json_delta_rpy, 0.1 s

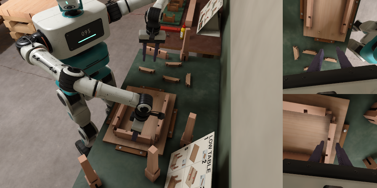R 542 -68 862, -17 -10 -98, 50 -86 0, 44. L 334 241 1047, -9 -4 -99, -65 -75 10, 47. Base. Camera 989 -424 1765, -50 46 -73, 69 72 -3

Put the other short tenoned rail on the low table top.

{"right": {"position": {"x": 0.2, "y": -3.7, "z": 22.2}, "rotation": {"roll": 0.2, "pitch": -0.9, "yaw": 0.0}}, "left": {"position": {"x": -13.0, "y": 17.8, "z": -8.7}, "rotation": {"roll": -0.2, "pitch": 1.1, "yaw": 3.4}}}
